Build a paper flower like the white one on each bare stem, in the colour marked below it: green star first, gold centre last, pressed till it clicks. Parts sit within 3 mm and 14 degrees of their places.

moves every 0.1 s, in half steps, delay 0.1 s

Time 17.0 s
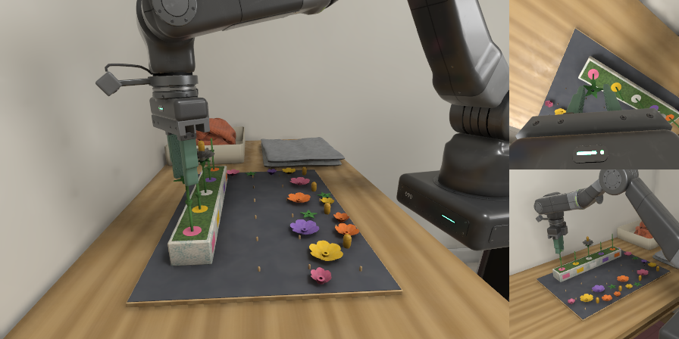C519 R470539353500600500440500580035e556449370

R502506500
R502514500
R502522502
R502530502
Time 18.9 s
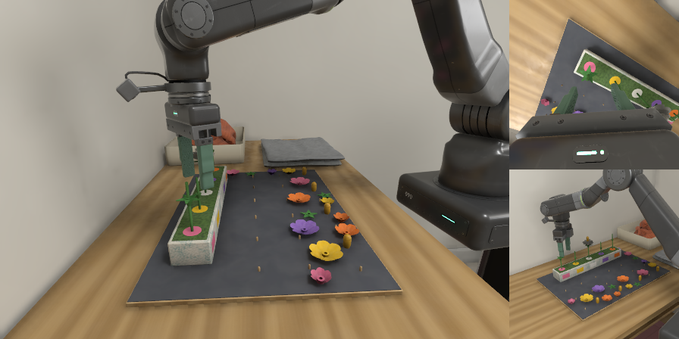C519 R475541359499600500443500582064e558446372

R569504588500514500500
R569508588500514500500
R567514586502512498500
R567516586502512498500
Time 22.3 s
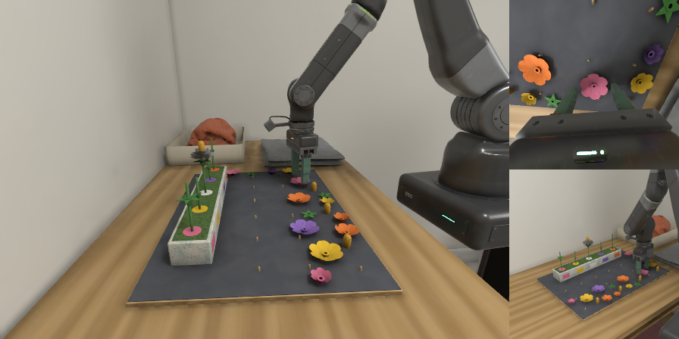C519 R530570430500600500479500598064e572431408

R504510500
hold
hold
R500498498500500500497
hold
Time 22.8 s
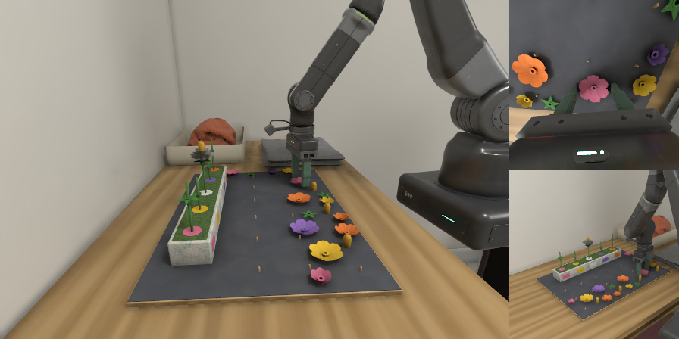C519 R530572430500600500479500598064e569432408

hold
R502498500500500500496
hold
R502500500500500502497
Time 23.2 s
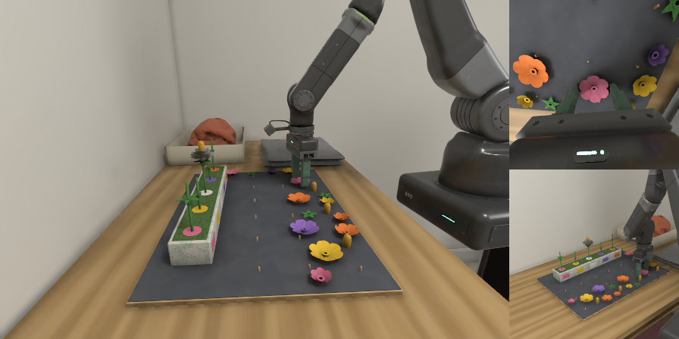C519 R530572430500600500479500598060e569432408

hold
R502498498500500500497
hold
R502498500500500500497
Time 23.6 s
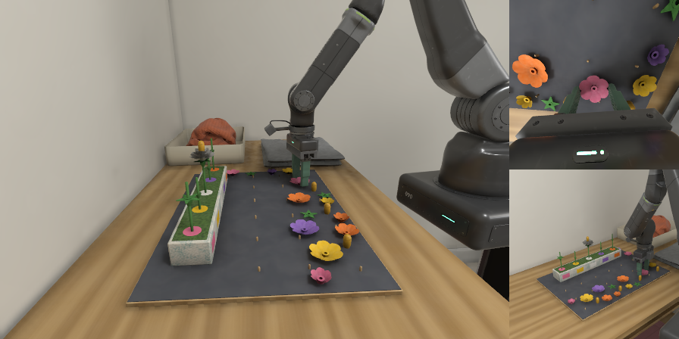C519 R530572430500600500479500598054e569432408

hold
hold
R500496498
R500484498
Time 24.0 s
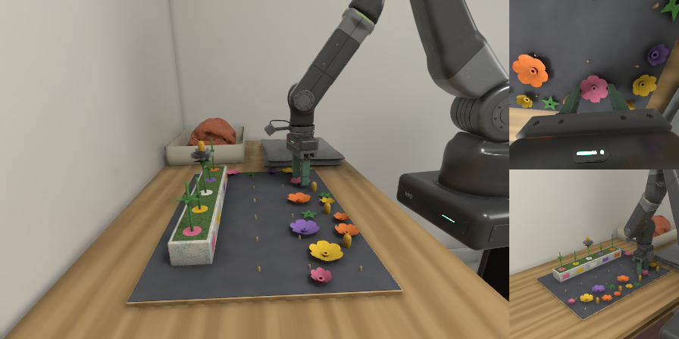C519 R530572430500600500479500598051e570432408

R500470496500498500500
R490456481500496500500
R473448462500494500500
R459446442500492500500
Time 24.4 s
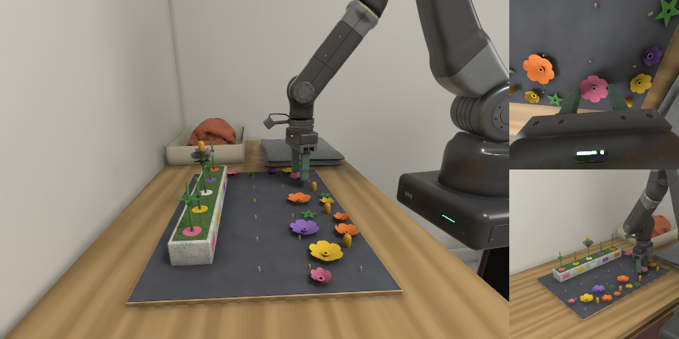C519 R529566428500600500477500597051e574429407

R446446429500492500500
R443450421500492500500
R441456419500490500500
R439460418500490500500
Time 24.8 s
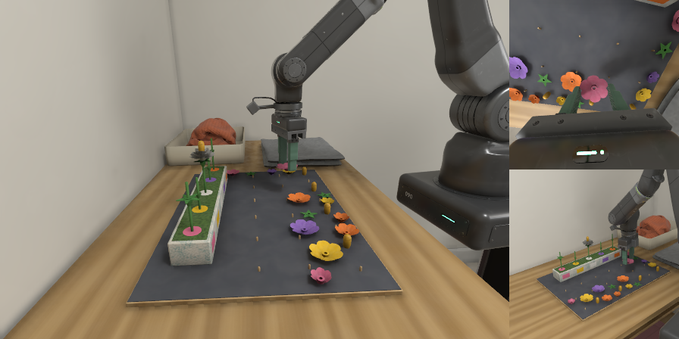C519 R518555414500600500471500596051e578427399

R439462418498490500500
R439462416498490502500
R439464416500490502500
R439466416500492500500
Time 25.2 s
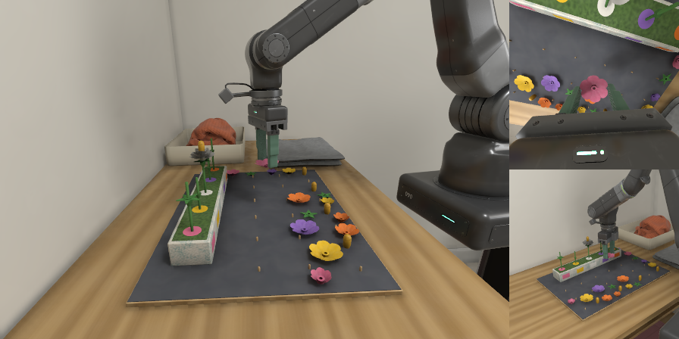C519 R504546396500600500464500593051e575429391

R437468416498492500500
R437470416498490500500
R439472416500490500500
R437474416500490502500
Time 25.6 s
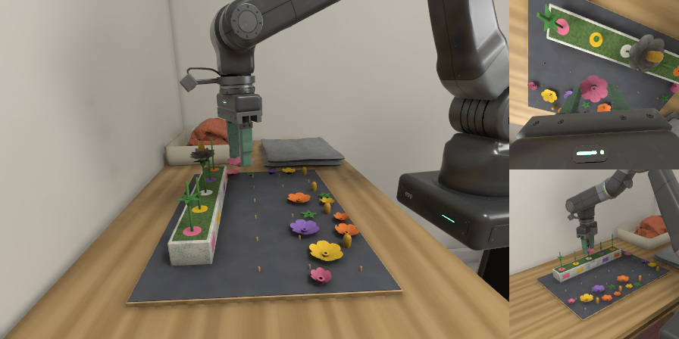C519 R489539377500600500458500591051e569434383

R437476416498490502500
R442482423498492500500
R450490431500492500500
R466500455500494502500
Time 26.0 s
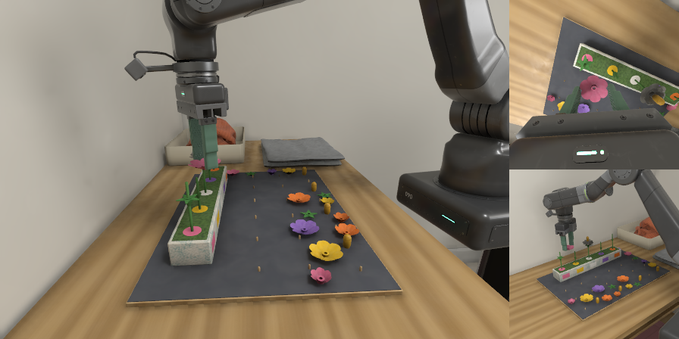C519 R475534359500600500451500587051e561443374

R484506479500496502500
R497508494
R500508498
hold
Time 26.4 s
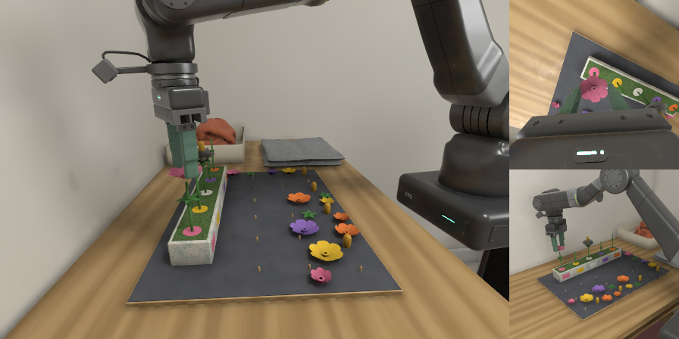C519 R470535352500600501448499586051e557448370

R502500502
hold
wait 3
R502498502
R502498504
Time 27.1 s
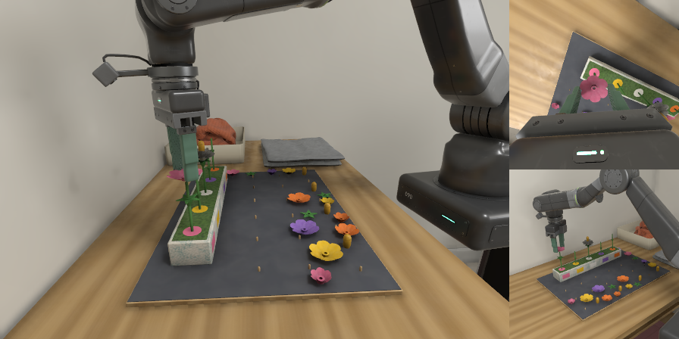C519 R470536352500600500448500586051e557448370

hold
hold
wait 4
R502502500
R502506500
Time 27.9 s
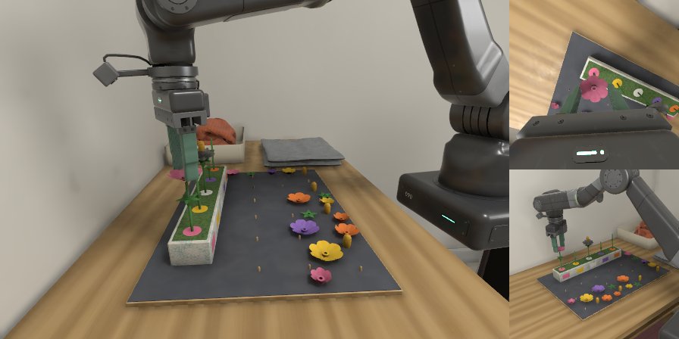C519 R470536352500600500448500586051e557448370

R502508500
R502506502
R502504502
R502504502
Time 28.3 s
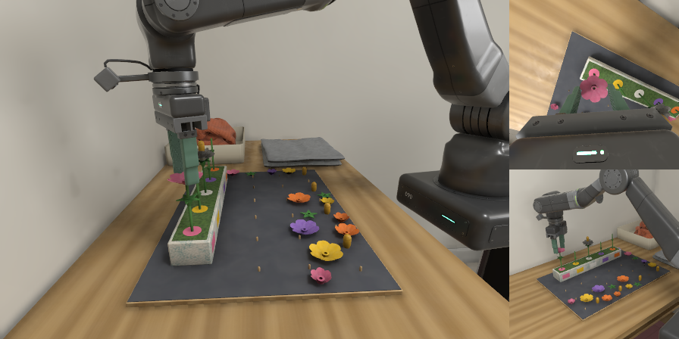C519 R470538352500600500448500586051e556449370

R502512500
R502518500
R502524502
R502526502500500500512
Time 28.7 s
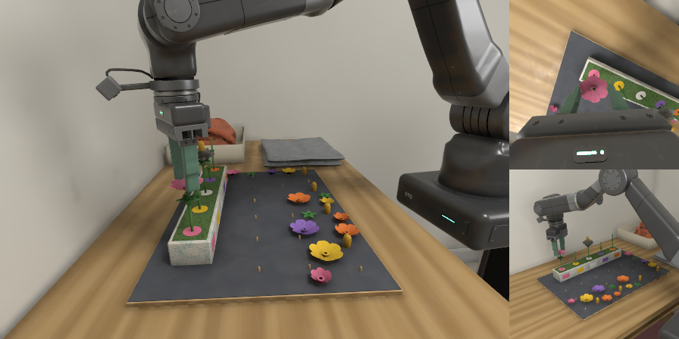C519 R470541352500600500448500586051e556449369

R502516500
hold
hold
hold
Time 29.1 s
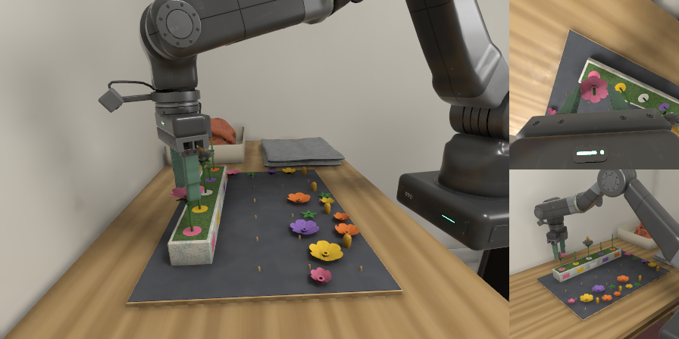C519 R470544352500600501448499586059e555451369

R502498502
hold
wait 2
R502486500
R506476503498500500488
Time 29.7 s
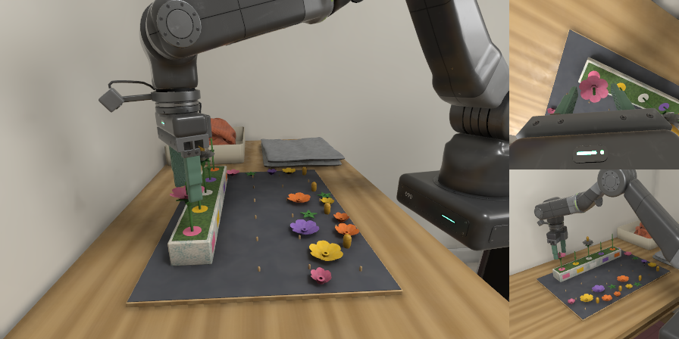C519 R470544352500600501448500586063e555451369

R519474508
R534476519500502500500
R547478542500504500500
R550480567500504500500
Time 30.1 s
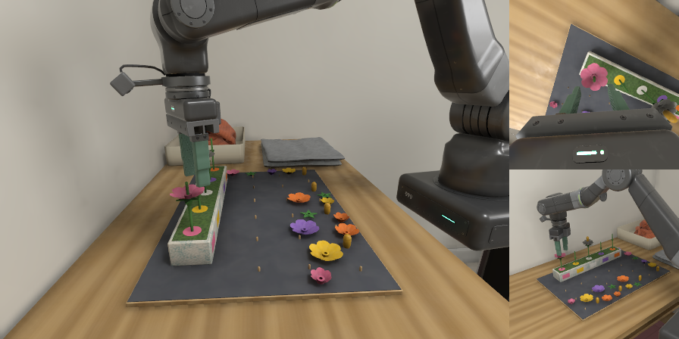C519 R475539355500600500449500586051e559446371

R545488586500504500500
R536496595500504500500
R525502601500506500500
R519506602500506500500
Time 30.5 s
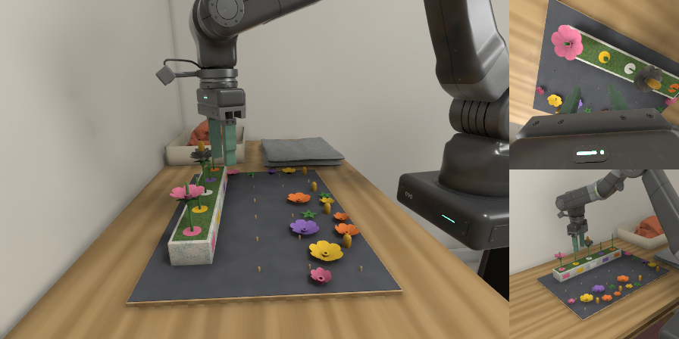C519 R484537374499600499452500588051e566437380

R517510604502504498500
R513512604502504498500
R509514601500506500500
R505518601500506500500
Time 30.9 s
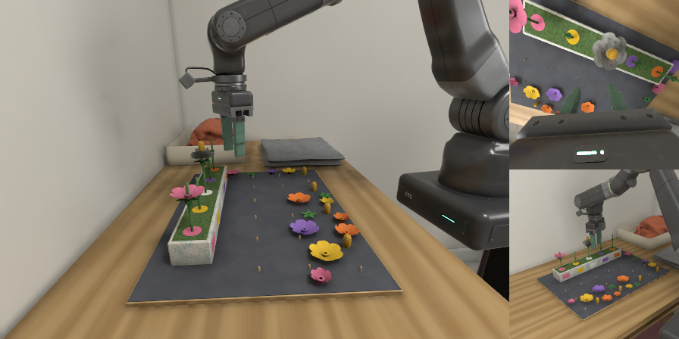C519 R487540397500600500456500590051e567434390

R503520601502504500500
R503524601502504500500
R501526598500506500500
R498530598500506500500
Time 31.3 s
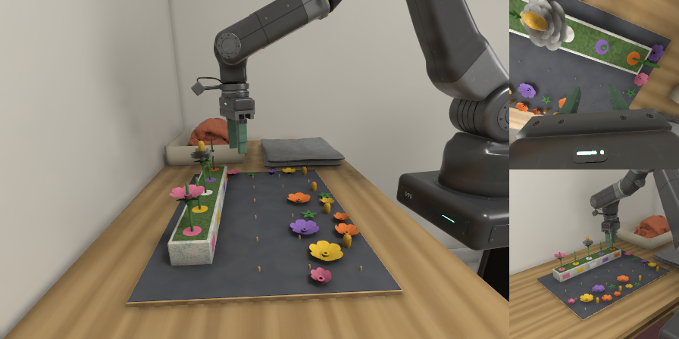C519 R488545419500600500459500591051e564436400

R494532596
R490536593502504500500
R486544589502506502500
R483550583500506502500
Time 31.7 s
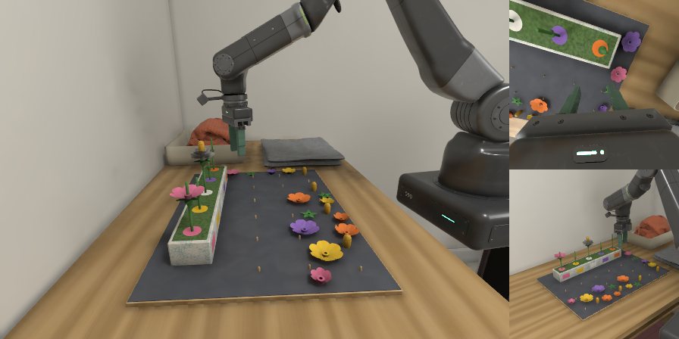C519 R486553440500600500462500593051e558441411

R478554566500506500500
R474554546
R484540523
R495522506
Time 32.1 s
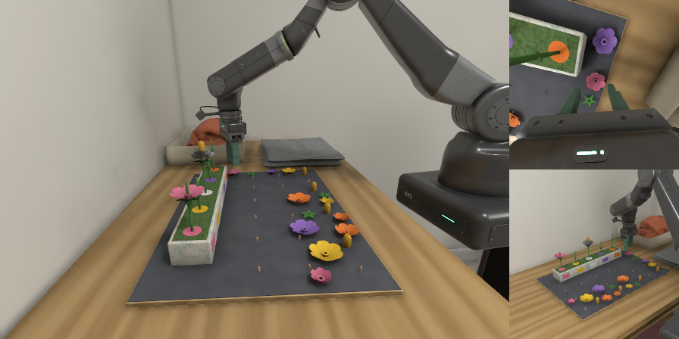C519 R481565453501600499465501594051e550452420

R502506498
hold
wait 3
R502498496
hold
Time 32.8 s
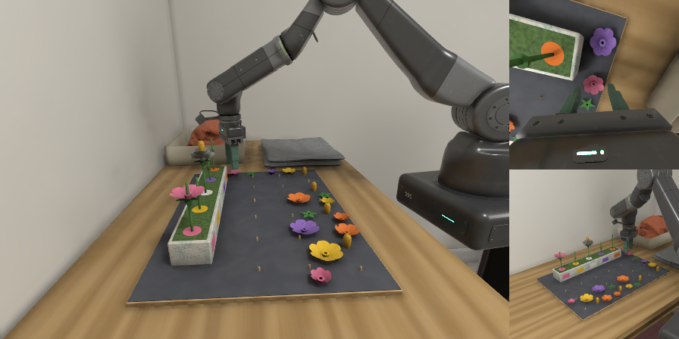C519 R480567454500600500465500594051e548454420

hold
hold
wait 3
R500510498500498500500
R500522498500494500500
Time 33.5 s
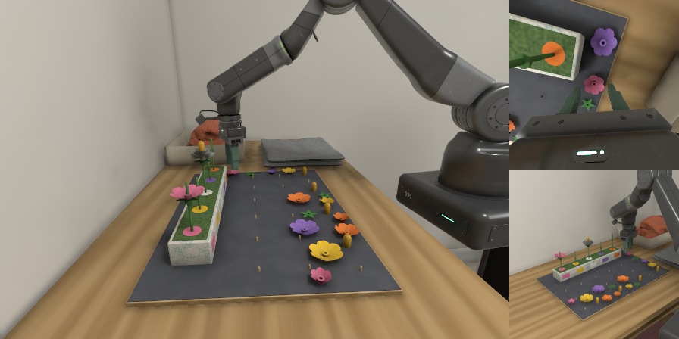C519 R480567453500600500465500594051e548454420

R502526498500494500500
R502520498
R502510498
hold
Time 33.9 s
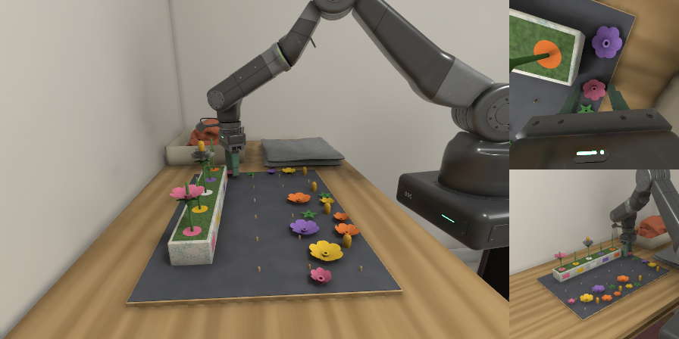C519 R480572453500600500462501593051e546457421

hold
R502498498502498500497
hold
R502496498500500502500
hold
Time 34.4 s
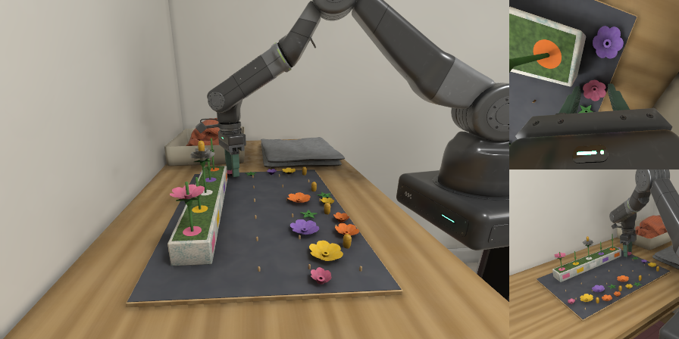C519 R480572453500600500462500592051e546457420

R502498500500500500497
hold
R502498498500500500497
hold
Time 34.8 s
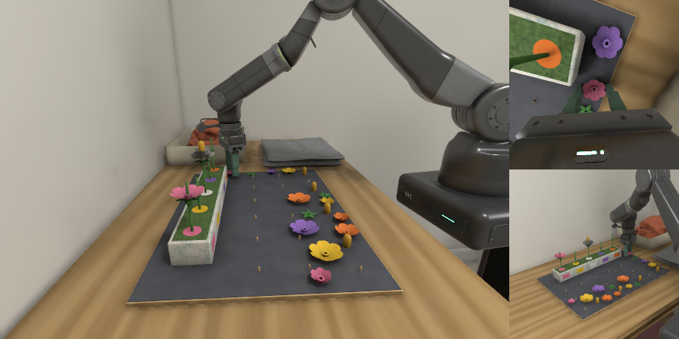C519 R480572453500600500462500592045e546457421

hold
hold
R502496498
R502486498
R504474498
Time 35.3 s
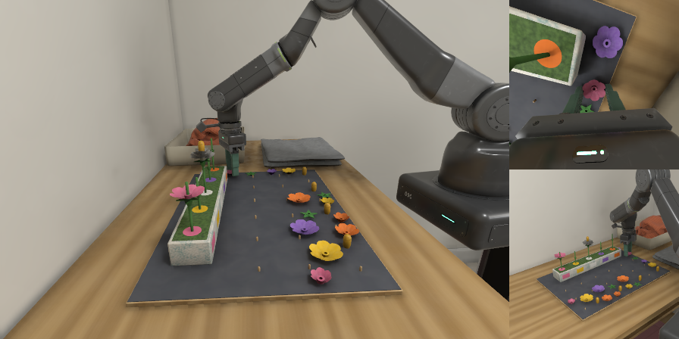C519 R480572453500600500462500592043e546456421

R521474492500502500500
R538478477500504500500
R543472449500508500500
R537462421500510500500
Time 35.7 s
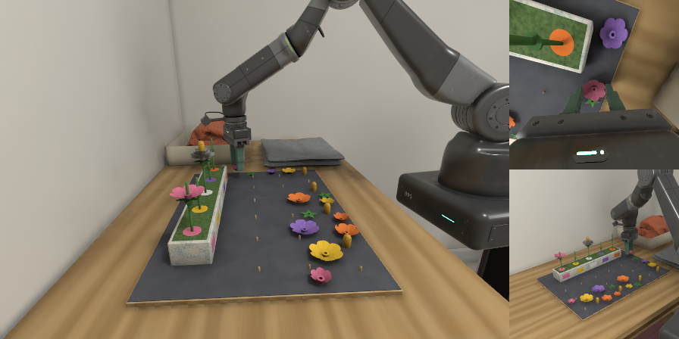C519 R486567450500600500464500593043e550451419

R524458404500510500500
R515458399500510500500
R505458398500510500500
R499458396500510500500
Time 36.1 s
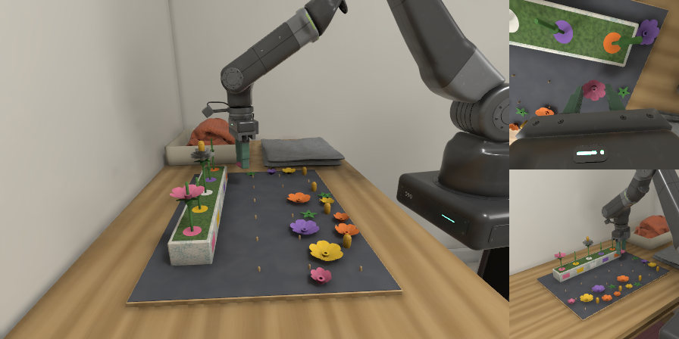C519 R490558429500600500471500596043e558441408

R495460395500510500500
R493462397498510498500
R489462397498510498500
R485462396500510500500
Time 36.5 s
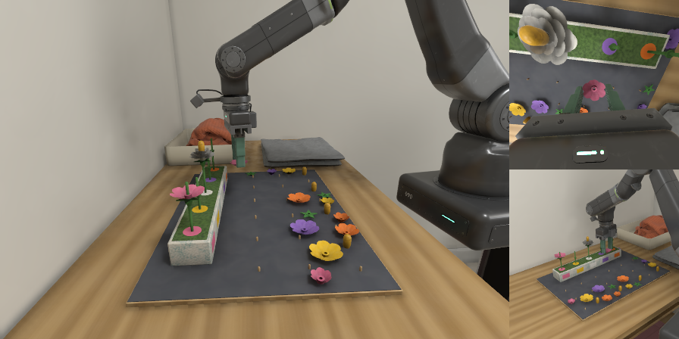C519 R488549406500600500479500598042e563437396

R483462396500508502500
R481464398498508502500
R479466398498510500500
R475468397500510500500
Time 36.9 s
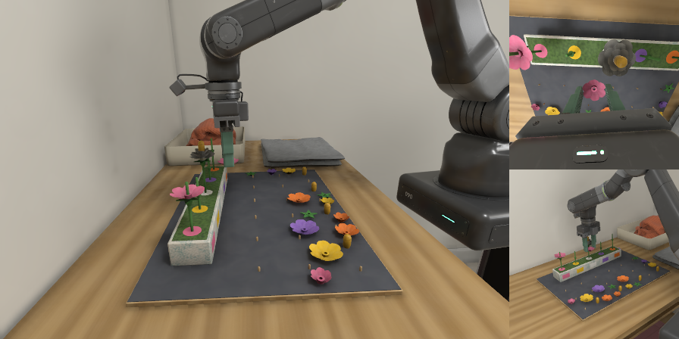C519 R484542383500600500486500599042e565437386

R471470399500510500500
R468472401498510500500
R466480411498510500500
R464488425500508500500
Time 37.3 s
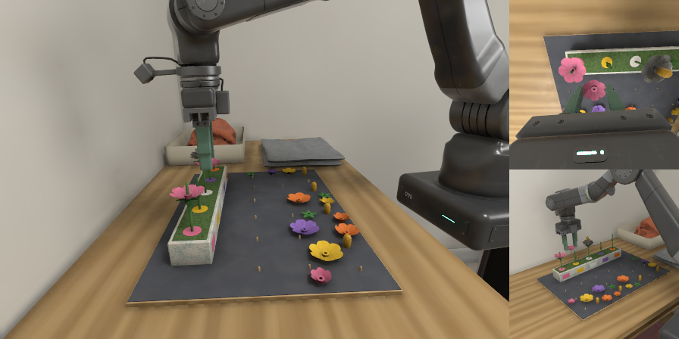C519 R476535361500600500494500600042e562441376

R470498453500506500500
R480504478
R490506495498502502500
R498506500
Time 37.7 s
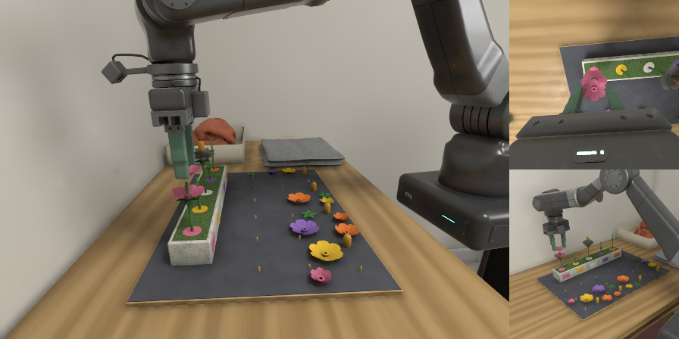C519 R470536352500600501498499600043e557448370

R502504502
hold
hold
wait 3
R502498504
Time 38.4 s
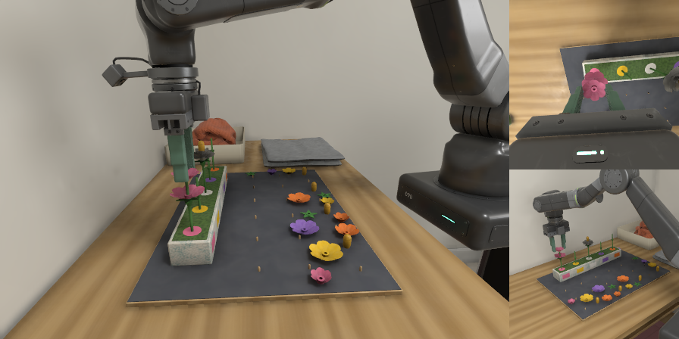C519 R470536352500600500498500600042e557448370

hold
hold
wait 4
R502502502
R502506502
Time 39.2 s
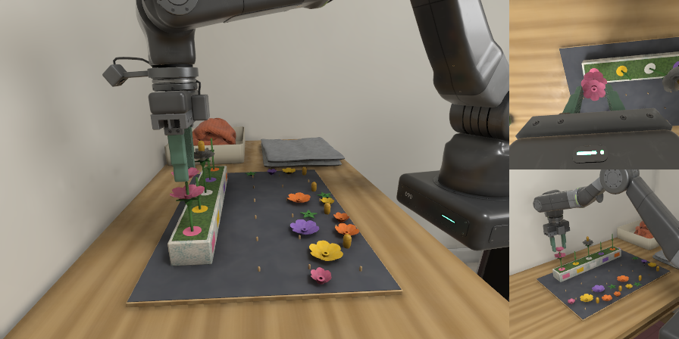C519 R470536352500600500498500600042e557448370

R500508502
hold
R502504500
R504504500
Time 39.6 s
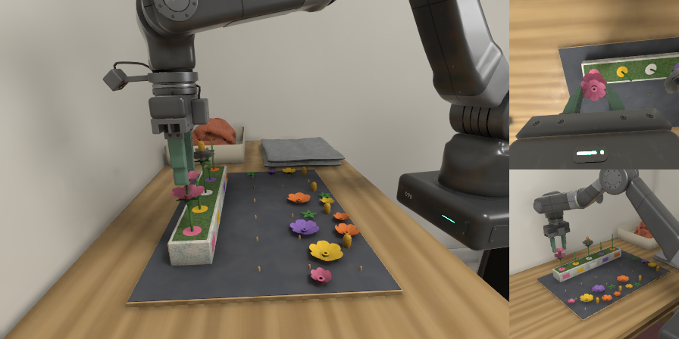C519 R470538352500600500498500600043e556449370

R502508500
R502514502
R502520502
R502518502500500500509
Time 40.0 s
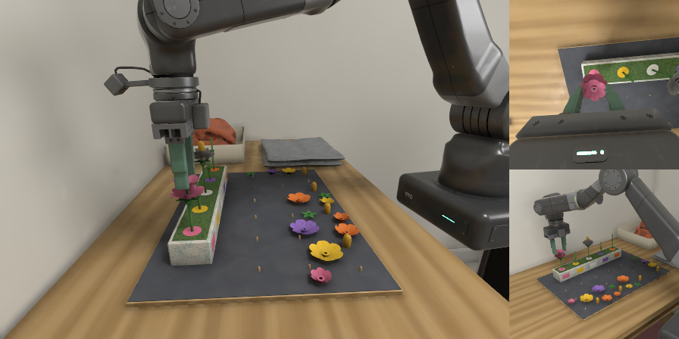C519 R470540352500600500498500600042e556449370

R502510500
hold
hold
hold
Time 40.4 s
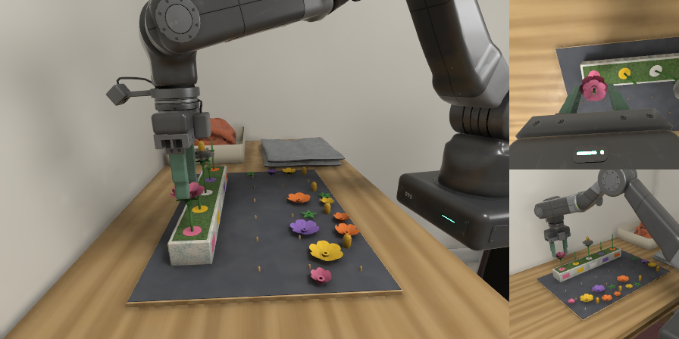C519 R470543352500600500498500600051e555450369

hold
R502484502
R506470501500502500488
R525468492500510500500
R548476482500518500500
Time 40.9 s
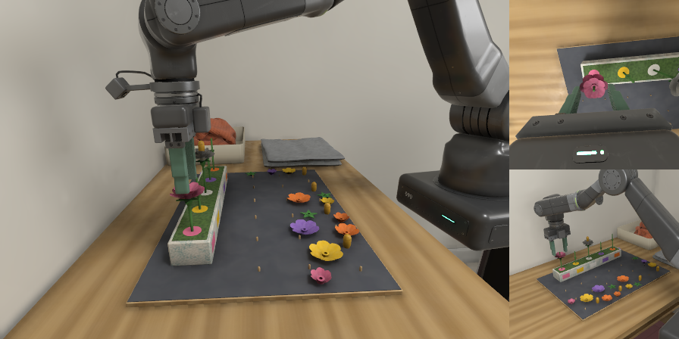C519 R471540352500600500499500600051e556449370

R574494474500526500500
R591516470500532500500
R597530466500534500500
R595538466500534500500
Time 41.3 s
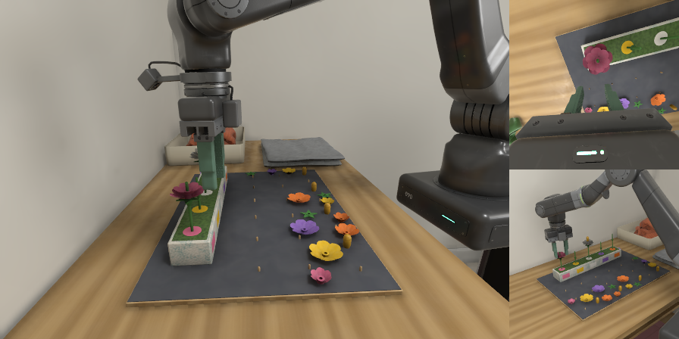C519 R485539347500600500517500598039e566440368

R593544466500534500500
R591548468500534498500
R587554469498534498500
R583560471498534500500
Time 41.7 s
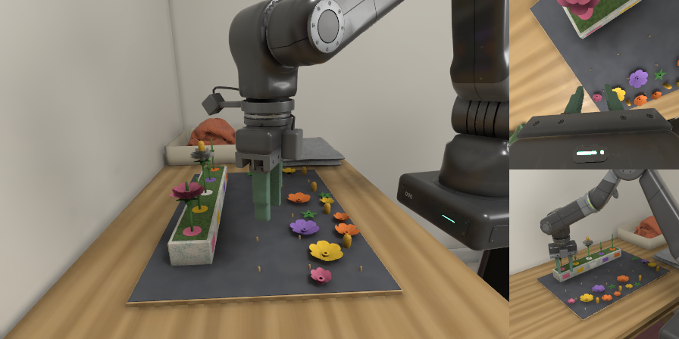C519 R505549339500600501542499591039e576435364

R572562474500532500500
R558560481500528500500
R531546491500518500500
R510528499
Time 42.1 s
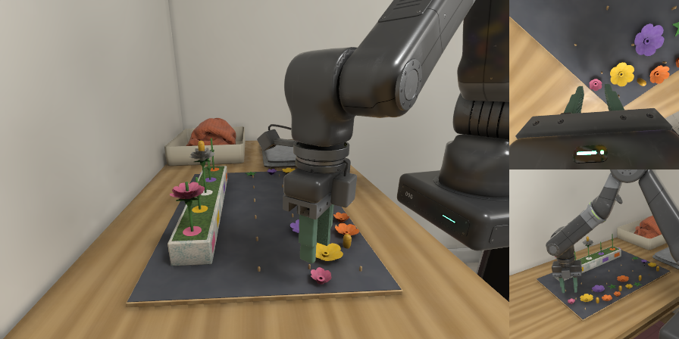C519 R521563333500600501563500578039e579436358

R502512502
hold
hold
hold
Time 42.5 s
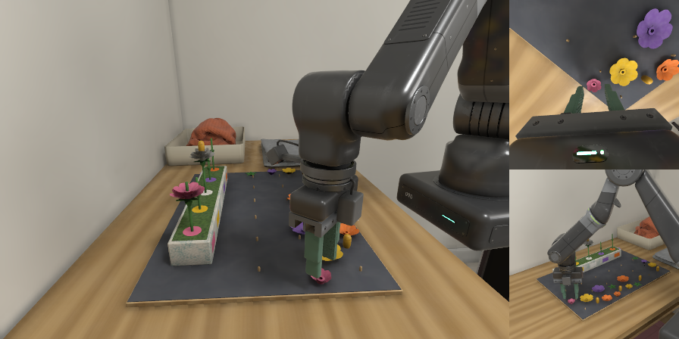C519 R522567332500600501565500576039e577438356

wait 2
R502510502
R502522502
R502524500
R502520500
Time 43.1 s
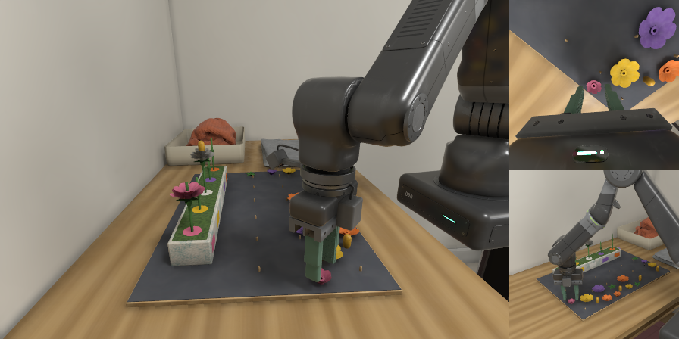C519 R522569332500600501565500576039e576439356

hold
R502502502
hold
R502498502498500500497
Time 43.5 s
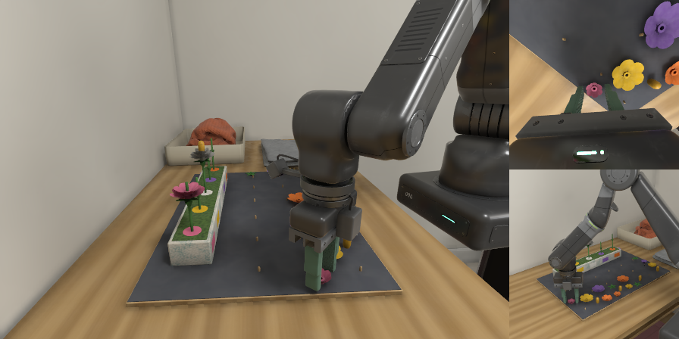C519 R522572332500600501565500576039e575441354

R502498502498500500496
hold
hold
R502498502500500500497
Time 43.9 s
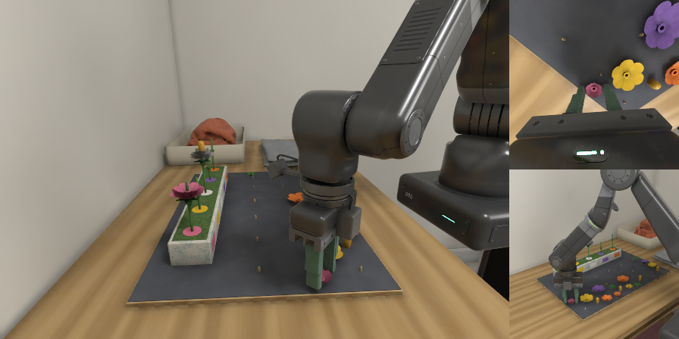C519 R522572332500600500565500576035e575440355

hold
R502498502500500500497
hold
hold
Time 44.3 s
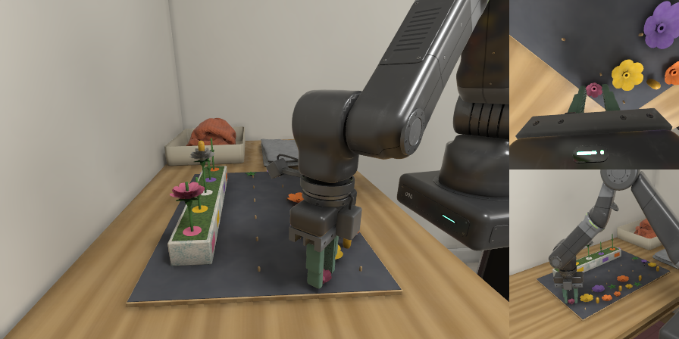C519 R522572332500600500565500576030e575440355

hold
R500494500
R500488500
R500478502500498500500
R500468504500496500500
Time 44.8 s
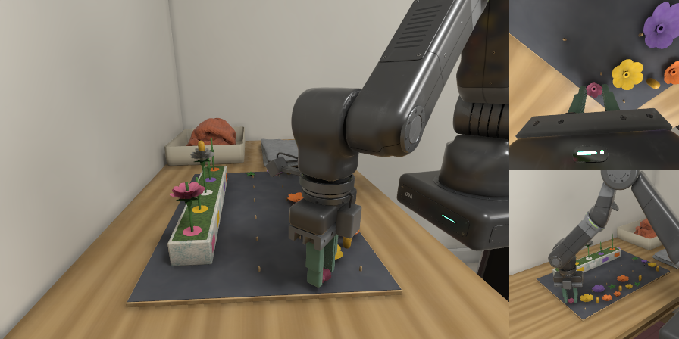C519 R522571332500600500565500576030e575440355

R489460507500490500500
R477452512500476500500
R465450515500466500500
R456450518500464500500
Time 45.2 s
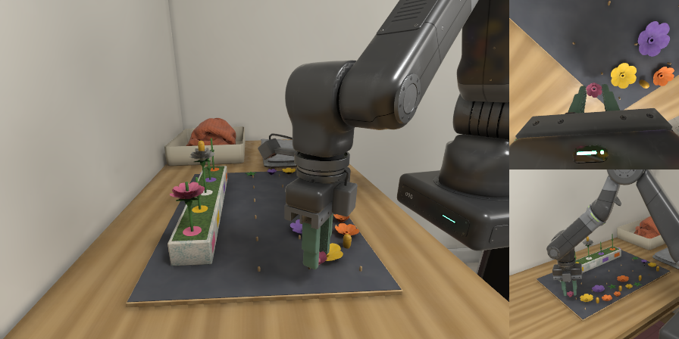C519 R519563333500600500557500582030e578437359

R450452520500464500500
R448456522500464500500
R448458524500462500500
R446460523500462502500
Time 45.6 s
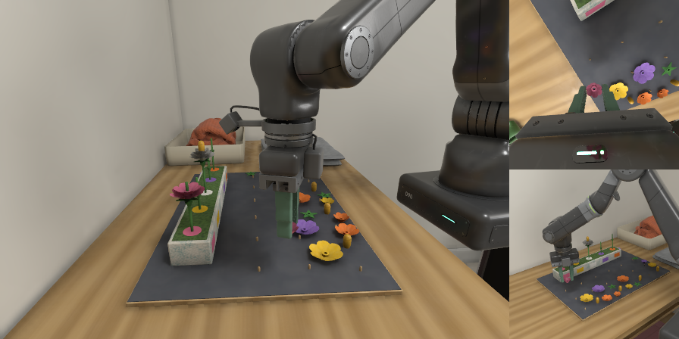C519 R509553337501600500532500595030e576436363

R446462523500462502500
R444464523500464500500
R442464523500464500500
R442466523500462500500
